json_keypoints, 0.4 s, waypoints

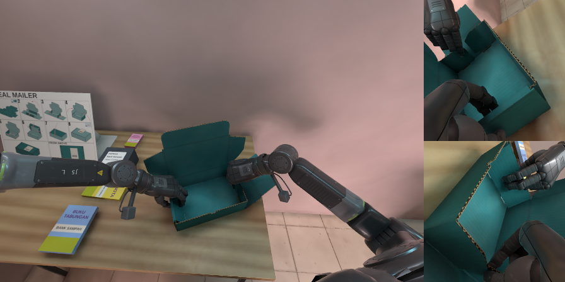R 415 -245 51, 46 -5 -88, 12 99 1, 0, tips 15 41 123, 17 52 125, 6 45 62, -10 43 56, -22 42 51. L 401 -7 43, 1 0 -100, 5 100 0, 20, tips 16 -41 123, 23 -76 125, 7 -76 125, -10 -45 58, -22 -42 51. Base. Camera 75 -32 613, 69 -25 -68, -34 -94 0
{"right": {"points": [358.9, -238.7, 157.6, 413.4, -254.9, 51.4, 415.9, -235.0, 51.5], "thumb": [15.0, 40.7, 123.4], "index": [16.6, 52.0, 124.9], "middle": [6.5, 44.9, 62.4], "ring": [-10.4, 43.1, 55.9], "little": [-22.0, 41.8, 50.6]}, "left": {"points": [399.4, -7.0, 163.3, 402.0, 13.3, 43.3, 400.0, -27.0, 43.3], "thumb": [15.6, -40.6, 123.1], "index": [23.3, -76.2, 124.9], "middle": [6.6, -75.7, 124.5], "ring": [-10.4, -45.3, 58.3], "little": [-21.9, -42.1, 50.7]}, "base": [0.0, 0.0, 0.000]}

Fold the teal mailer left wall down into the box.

{"right": {"points": [359.9, -238.0, 154.6, 413.2, -254.5, 47.9, 415.7, -234.3, 47.9], "thumb": [23.6, 69.7, 108.5], "index": [22.5, 23.9, 108.4], "middle": [6.5, 44.9, 62.2], "ring": [-10.5, 43.4, 55.8], "little": [-21.5, 41.7, 50.6]}, "left": {"points": [400.2, -3.7, 161.9, 400.2, 6.0, 41.9, 399.4, -14.0, 41.9], "thumb": [17.6, -63.1, 113.0], "index": [22.5, -65.0, 123.0], "middle": [5.5, -65.7, 121.4], "ring": [-10.2, -43.4, 57.6], "little": [-20.9, -41.1, 51.7]}}
